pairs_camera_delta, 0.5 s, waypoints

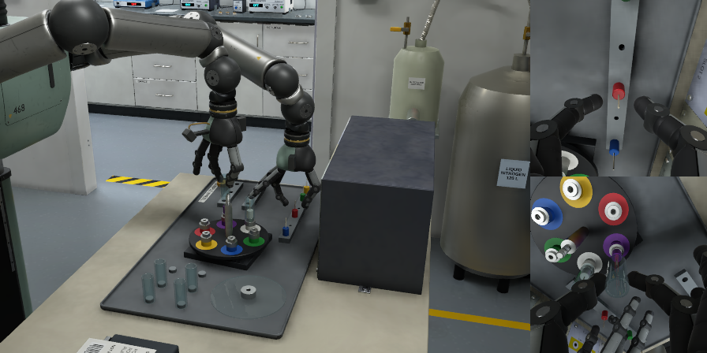R -91 2 1343, -1 92 39, -63 -31 71, 18, tips 0 -20 144, 23 78 145, 0 16 146, -23 82 143. L 72 58 1447, -1 92 38, 96 11 -25, 31, tips 0 25 145, 23 -102 129, 0 -24 146, -23 -103 129. Base. Camera 670, 0 -92 -38

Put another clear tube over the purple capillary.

R: position x=+0 y=+34 z=+13 grip=-15 thumb thumb_x=+0 thumb_y=+8 thumb_z=-3 index index_x=+0 index_y=+0 index_z=+0 middle middle_x=+0 middle_y=-12 middle_z=-5 ring ring_x=+0 ring_y=+0 ring_z=+0 | L: position x=+0 y=+0 z=+0 grip=-1 thumb thumb_x=+0 thumb_y=+0 thumb_z=+0 index index_x=+0 index_y=+1 index_z=+1 middle middle_x=+0 middle_y=+0 middle_z=+0 ring ring_x=+0 ring_y=+1 ring_z=+0 | base forward=+0 left=+0 turn_left=+0.0
